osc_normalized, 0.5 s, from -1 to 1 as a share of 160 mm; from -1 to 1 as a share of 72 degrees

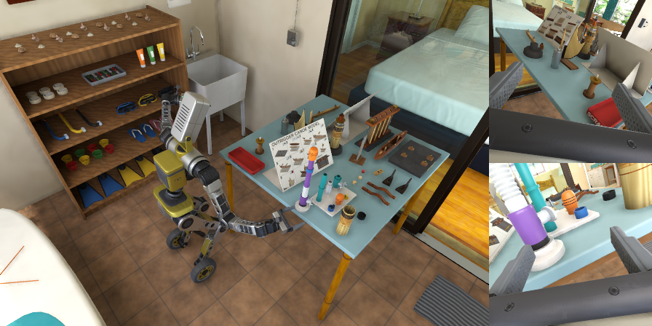R 300 -653 947, 97 -26 2, -25 -96 -13, 93. L 316 253 1195, 80 -60 -7, -60 -80 6, 110. Base. Camera -524 -1230 2211, 46 57 -68, 78 -63 0

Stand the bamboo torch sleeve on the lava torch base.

[0.283, -0.540, 0.179, 0.025, 0.134, -0.243, -0.69, 0.000, 0.000, 0.000, 0.000, 0.000, 0.000, -1.00, 0.000, 0.000, 0.000]
